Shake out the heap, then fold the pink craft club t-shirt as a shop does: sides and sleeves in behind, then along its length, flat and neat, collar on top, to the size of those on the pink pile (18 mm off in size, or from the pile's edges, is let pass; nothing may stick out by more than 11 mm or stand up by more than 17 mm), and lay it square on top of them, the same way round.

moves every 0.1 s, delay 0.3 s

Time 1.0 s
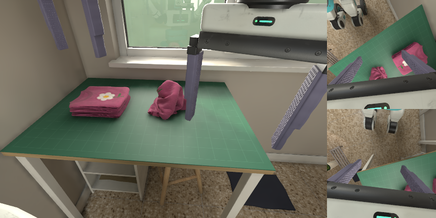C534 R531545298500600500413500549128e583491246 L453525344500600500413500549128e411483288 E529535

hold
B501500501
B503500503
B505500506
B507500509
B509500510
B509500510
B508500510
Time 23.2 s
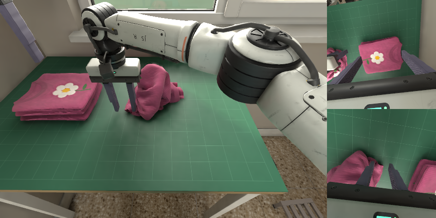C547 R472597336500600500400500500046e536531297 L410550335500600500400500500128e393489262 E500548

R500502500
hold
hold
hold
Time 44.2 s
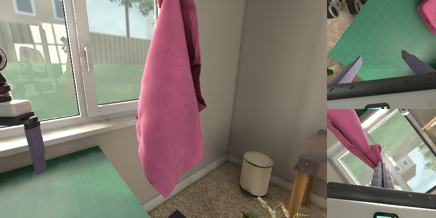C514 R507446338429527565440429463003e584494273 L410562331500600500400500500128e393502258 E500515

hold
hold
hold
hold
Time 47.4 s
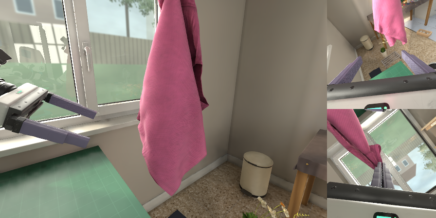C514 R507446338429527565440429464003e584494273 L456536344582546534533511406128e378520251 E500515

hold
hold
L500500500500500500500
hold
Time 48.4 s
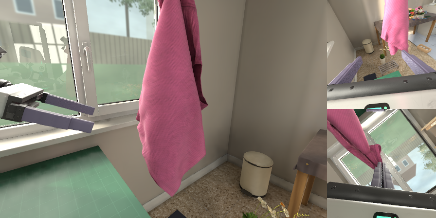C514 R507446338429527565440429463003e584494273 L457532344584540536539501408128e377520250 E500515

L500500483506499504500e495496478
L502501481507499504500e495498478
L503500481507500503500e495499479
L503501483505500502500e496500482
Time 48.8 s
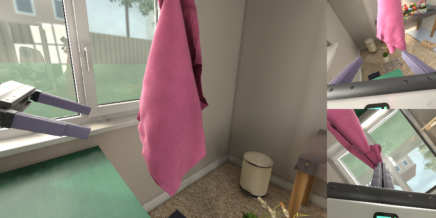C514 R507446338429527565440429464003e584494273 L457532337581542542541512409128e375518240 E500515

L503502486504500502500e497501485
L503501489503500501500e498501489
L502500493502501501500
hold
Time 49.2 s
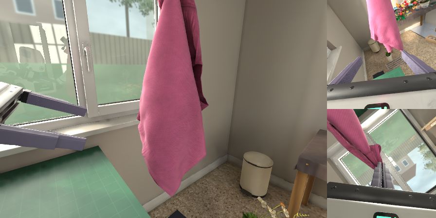C514 R507446338429527565440429464003e584494273 L459532329579541546541522411128e373518232 E500515

L501501500
hold
L500500500
hold
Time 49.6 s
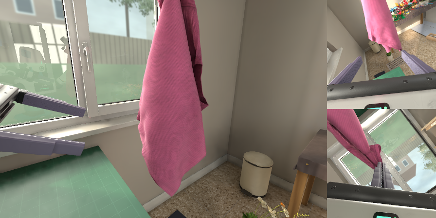C514 R507446338429527565440429464003e584494273 L459532328579541546540524411128e373519231 E500515

hold
L498501494
L496502486e491520492
L492503477
L489506471
L491510471
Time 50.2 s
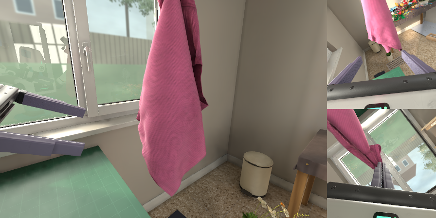C514 R507446338429527565440429463003e584494273 L459533326579541546540524411128e371522229 E500515

L494515477
L497518486
L499521492
L500526495
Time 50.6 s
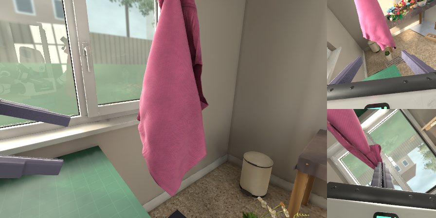C514 R507446338429527565440429463003e584494274 L455535316579540547540524412128e367536225 E500515

L500530496
L500535497
L500539498
L500540498
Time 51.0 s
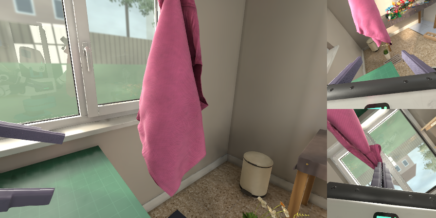C514 R507446338429527565440429464003e584494273 L455546311579540546540524411128e367560226 E500515

L500537499
L500529499
L500520499
L500510500
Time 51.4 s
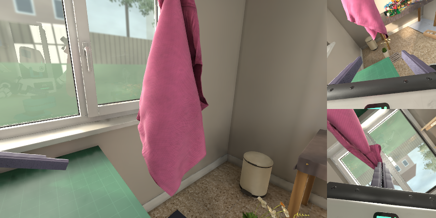C514 R507446338429527565440429463003e584494273 L455562310579540546540524411128e371578223 E500515

hold
hold
L500500500
hold
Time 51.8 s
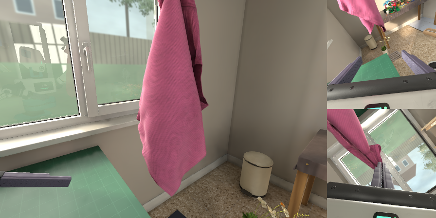C514 R507446338429527565440429463003e584494273 L455570310579540546540524411128e373581221 E500515

R500496500e500496500 L500496500e499495498
R500490500e500490500 L500490500e499489498
R500483499e500483500 L500484499e500483499
R500478500e499479499 L500479500e500479500
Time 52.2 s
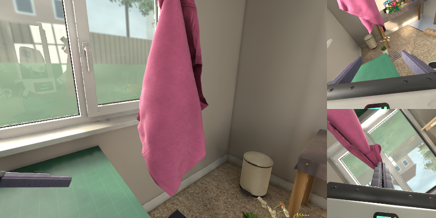C514 R507446338429527565440429464003e584494273 L455570310579541546540524411128e373581221 E500515

R500474500e495475498 L500474500e499475501
R500475500e496476498 L500474500e499476501
R500478500e499478499 L500477500e500479500
R500480501e501480500 L500480500e500480499
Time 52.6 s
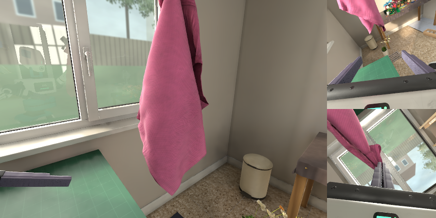C514 R507445338429527565440429463003e582493273 L455569310579541546540524411128e372580222 E500515

R501480500e501480500 L500480500e500480499
R501480500e500480500 L500480500e500481500
R500480500e500480500 L500481500e500481500
R500479500e500480500 L500480500e500481499
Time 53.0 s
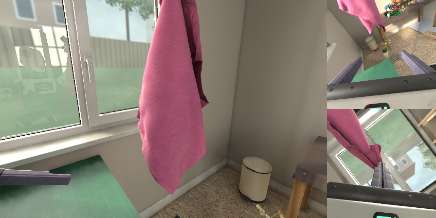C514 R507445338429527565440429464003e582493273 L455568310579541546540524411128e372579222 E500515

R500480500e501480500 L500480500e500480499
R500480500e500480500 L500480500e500480500
R500480500e500480500 L500481500e500481500
R500484500e504483502 L500484500e501483498
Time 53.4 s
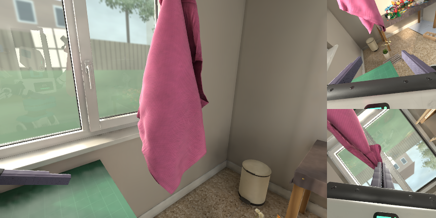C514 R507445338429527565440429463003e582493273 L455568310579541546540524411128e372580222 E500515

R500490500e507489503 L500490500e502488497
hold
hold
hold
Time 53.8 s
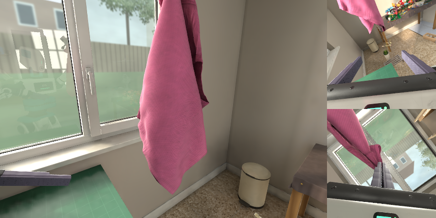C514 R507446338429527565440429464003e583494273 L455569310579541546540524411128e372581222 E500515

hold
hold
hold
hold
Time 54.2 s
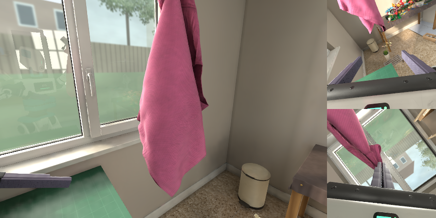C514 R507446339429527565440429464003e584494273 L455570310579541546540524411128e373581221 E500515

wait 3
B504500500
B516500500
B529500500
R500502505 B533500500
B524500500
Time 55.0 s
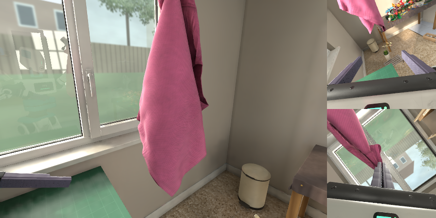C514 R507446338429526566440429463003e584495274 L455569310579541546540524412128e373581222 E500515

B510500502
B502500509
B501500521
R499501502 B504500535
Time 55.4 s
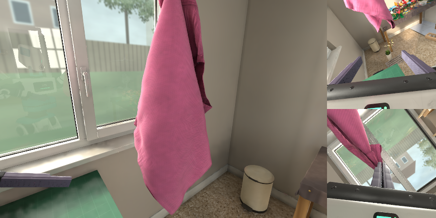C515 R507447339429527565440429464003e584494273 L455570310579541546540523411128e372580221 E500515

L499501501 B507500546
R498500500 B509501556
B511501564
L499500500 B512501570
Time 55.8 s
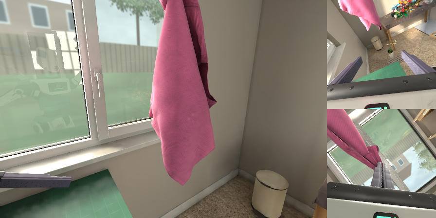C514 R507446338429527565440429464003e584494273 L455570310579541546540524411128e372581221 E500515

R499500501 L499500500500499500500 B512500574
B512501576
B512501576
B512501573
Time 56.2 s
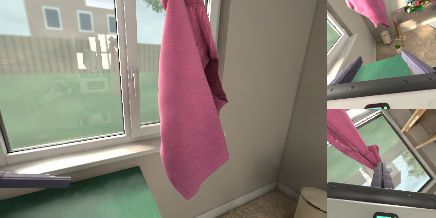C514 R506446338429527565439429464003e583494273 L454570310578541547540524412128e373581221 E500515

B511500567
B509500560
L501500500 B508501552
R501499499 B507501541
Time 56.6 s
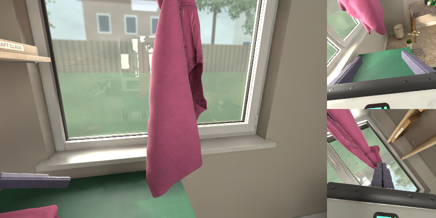C514 R506446338429527565439429464003e583494273 L454570310578541547541524412128e373581220 E500515

B505500529
L501500500500501500500 B502500517
R503499499 L502499500
hold
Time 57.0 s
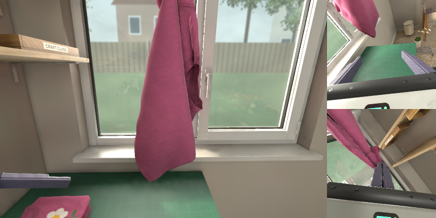C514 R506446338429527565439429464003e584494273 L454570310578541547541524412128e373581220 E500515

hold
hold
hold
hold
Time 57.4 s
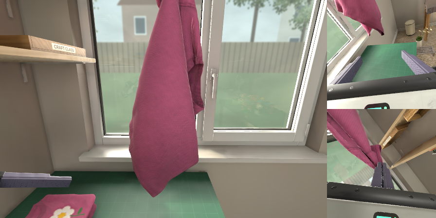C514 R507446338429527565439429464003e584494273 L455570310579541546540524411128e373581221 E500515

hold
hold
hold
hold
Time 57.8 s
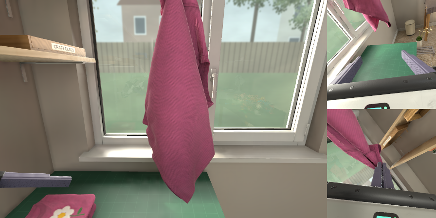C514 R507446339429527565439429464003e584494273 L455570310579541546540524411128e373581221 E500515

hold
hold
hold
hold
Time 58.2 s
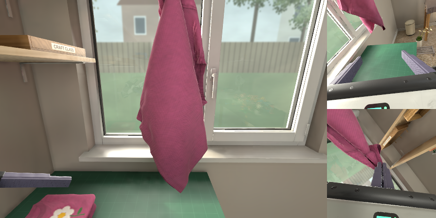C514 R507446338429527565439429464003e584494273 L455570310579541546540524411128e373581221 E500515

hold
hold
hold
hold
